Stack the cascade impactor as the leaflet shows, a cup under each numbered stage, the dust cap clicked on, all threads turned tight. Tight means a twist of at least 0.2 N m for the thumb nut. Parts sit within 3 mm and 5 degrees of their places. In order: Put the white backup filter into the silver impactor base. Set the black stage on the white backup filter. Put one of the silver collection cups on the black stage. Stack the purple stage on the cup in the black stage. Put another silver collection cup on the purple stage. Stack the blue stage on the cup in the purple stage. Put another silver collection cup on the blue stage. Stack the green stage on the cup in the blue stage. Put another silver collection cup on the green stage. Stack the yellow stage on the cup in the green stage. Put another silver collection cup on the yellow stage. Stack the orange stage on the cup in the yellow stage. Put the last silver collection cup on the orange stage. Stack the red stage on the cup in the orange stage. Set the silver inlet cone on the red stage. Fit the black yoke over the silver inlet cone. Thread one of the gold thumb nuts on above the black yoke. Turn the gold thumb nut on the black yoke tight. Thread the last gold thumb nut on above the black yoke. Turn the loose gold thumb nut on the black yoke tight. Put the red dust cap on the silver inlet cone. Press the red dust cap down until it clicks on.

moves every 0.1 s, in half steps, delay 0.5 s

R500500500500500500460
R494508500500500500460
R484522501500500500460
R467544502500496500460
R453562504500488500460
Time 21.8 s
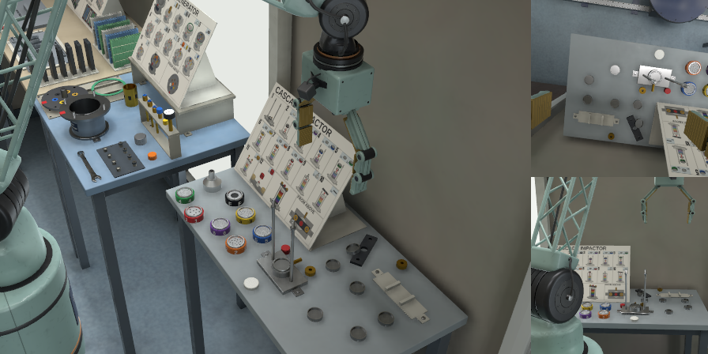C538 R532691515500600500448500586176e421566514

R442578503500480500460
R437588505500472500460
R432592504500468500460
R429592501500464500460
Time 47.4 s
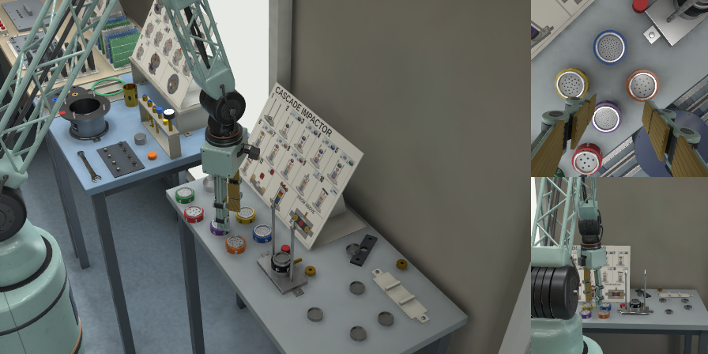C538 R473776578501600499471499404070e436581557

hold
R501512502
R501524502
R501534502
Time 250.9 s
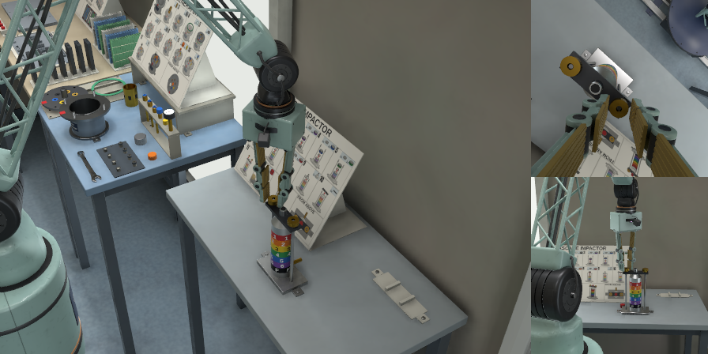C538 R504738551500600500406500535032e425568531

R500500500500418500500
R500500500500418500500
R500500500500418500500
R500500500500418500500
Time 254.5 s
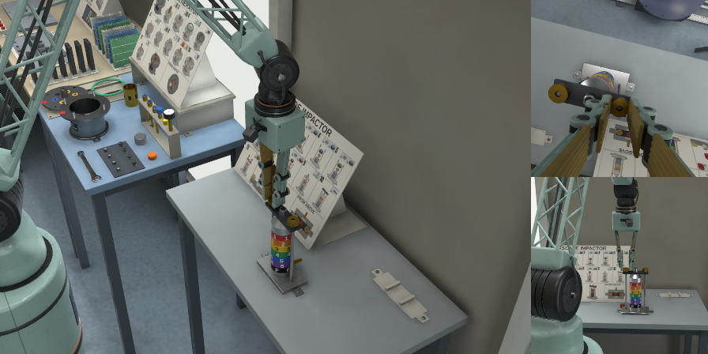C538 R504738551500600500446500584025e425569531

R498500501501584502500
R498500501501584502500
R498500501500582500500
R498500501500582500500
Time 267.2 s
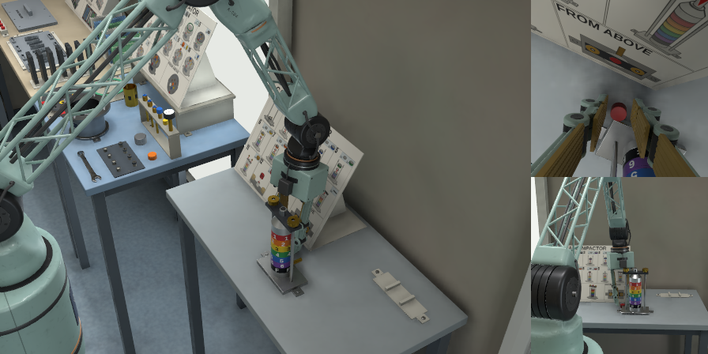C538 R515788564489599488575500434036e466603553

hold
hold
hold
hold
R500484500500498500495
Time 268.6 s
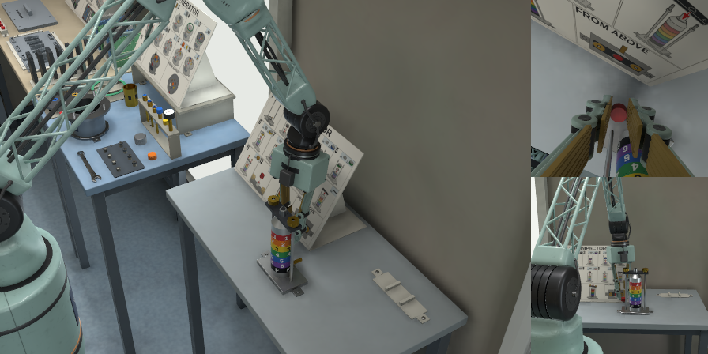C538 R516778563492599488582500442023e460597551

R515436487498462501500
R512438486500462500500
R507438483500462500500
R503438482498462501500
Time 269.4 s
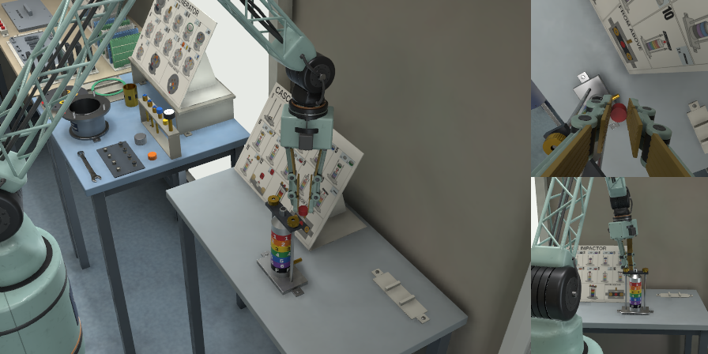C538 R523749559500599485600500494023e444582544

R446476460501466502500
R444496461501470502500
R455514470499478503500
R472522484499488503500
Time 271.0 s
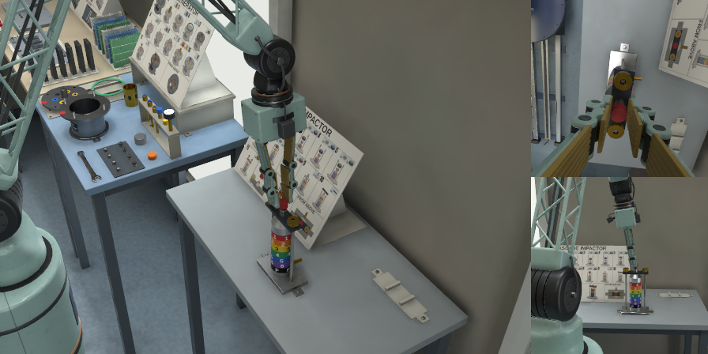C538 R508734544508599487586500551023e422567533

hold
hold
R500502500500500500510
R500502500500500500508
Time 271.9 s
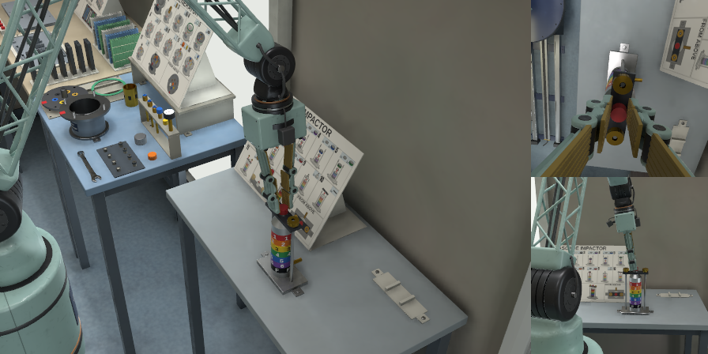C538 R508737544509599486586500551024e423568533

R505488490513500508500
R507486489516500510500
R505486490515500508500
R503490495513500507500
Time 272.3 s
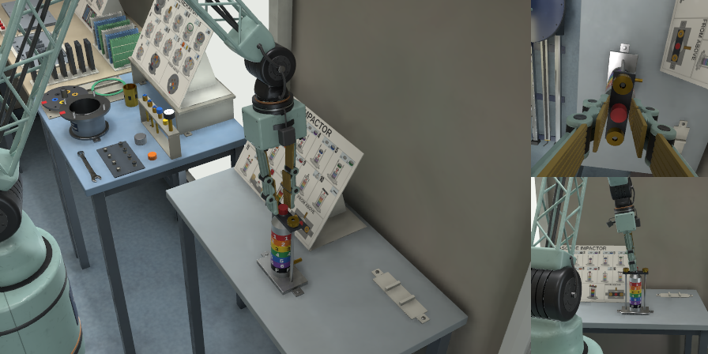C538 R509737544507599487586500551031e424568533

hold
R502500499
hold
R499500498500500500469
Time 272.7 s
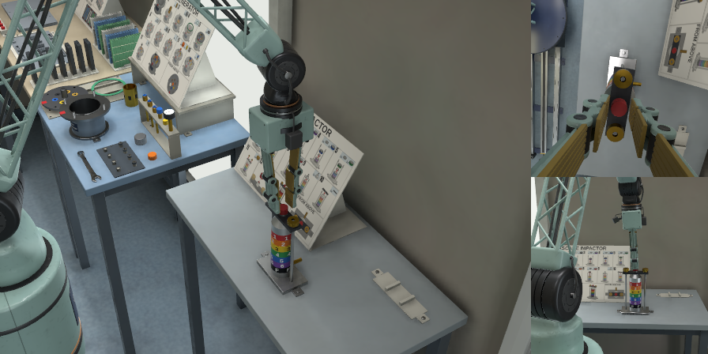C538 R510735542502600496586500551031e425568529

hold
hold
hold
hold
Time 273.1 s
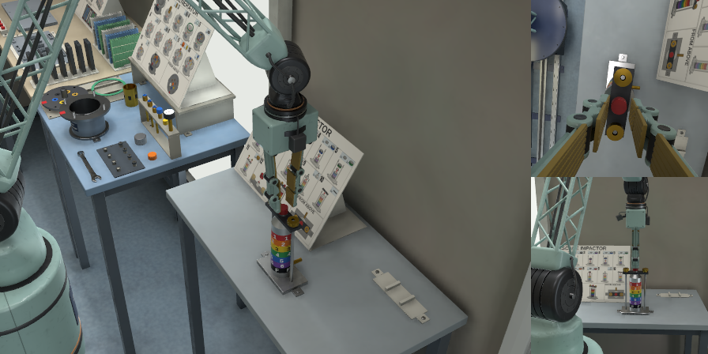C538 R510734542500600500586500552031e426569526

hold
hold
R500506500
R500512500
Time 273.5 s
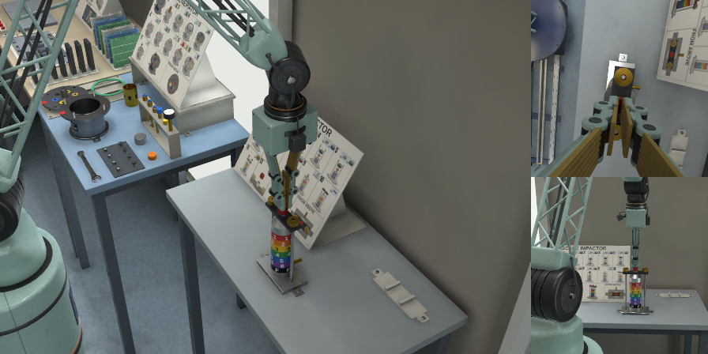C538 R510734542500600500586500552000e425568526

R500516500
R500514500
R500518500
R500522500
R500522500
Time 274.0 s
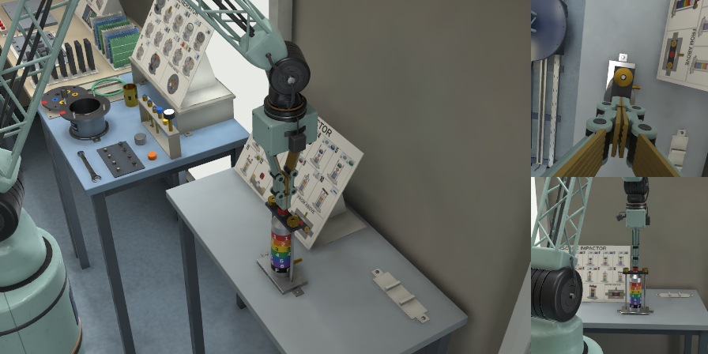C538 R510735542500600500586500552000e426569526

hold
hold
R500510500
R500494500500500500540
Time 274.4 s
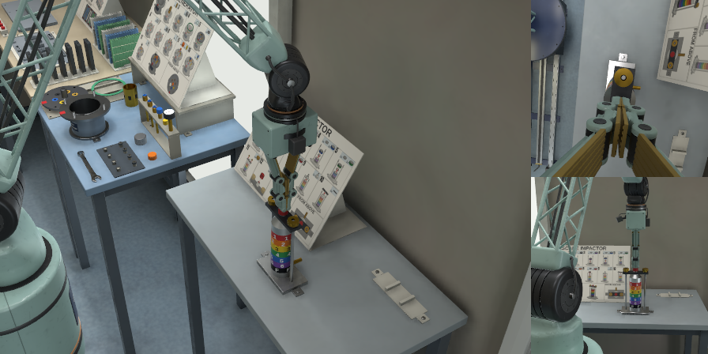C538 R510736542500600500586500552000e427569526

R500466500500500500540
R498438501500500500540
R487418493500500500540
R479420486501500502540
R463434476501500502540
R458460473501500502540
R461480477498500501530
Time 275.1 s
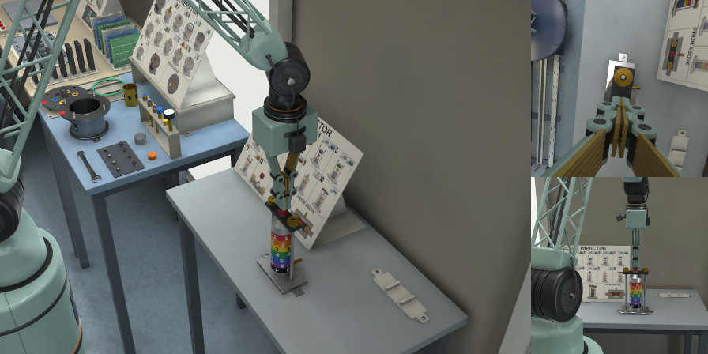C538 R510731542500600500586500552002e422567526

R471492482
R485498492499500503500
hold
R500500500
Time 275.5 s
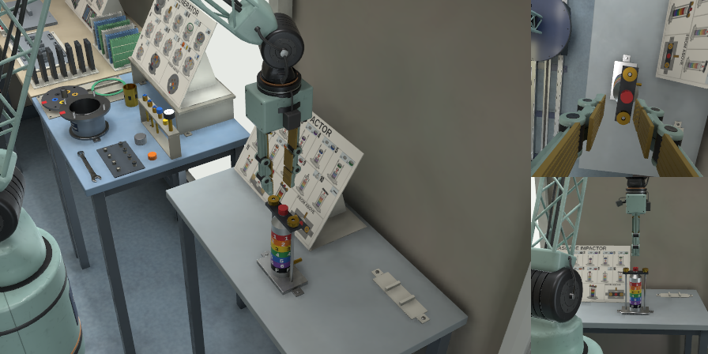C538 R504717538501600501586499552057e409561522

hold
hold
hold
hold
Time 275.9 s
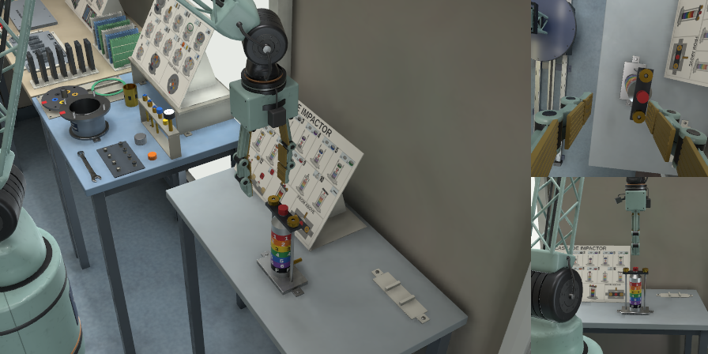C538 R499715535501600500586499552080e405560521

hold
hold
hold
hold
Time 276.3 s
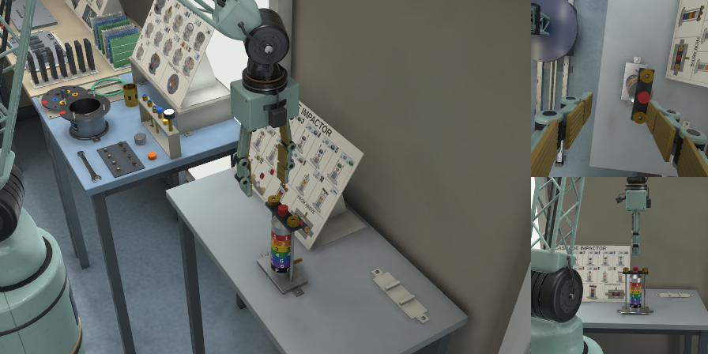C538 R499715535500600500586500552080e406560521

hold
hold
hold
hold
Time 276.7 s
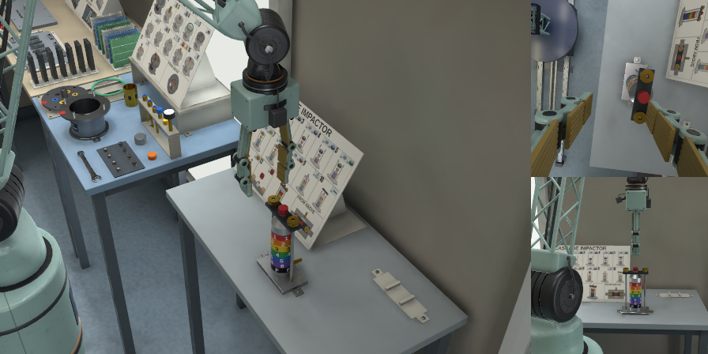C538 R499715535500600500586500552080e406560521

hold
hold
hold
hold
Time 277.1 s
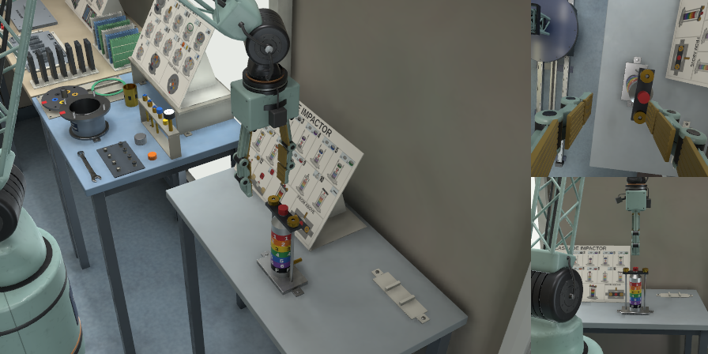C538 R499715535500600500586500552080e406560521

done
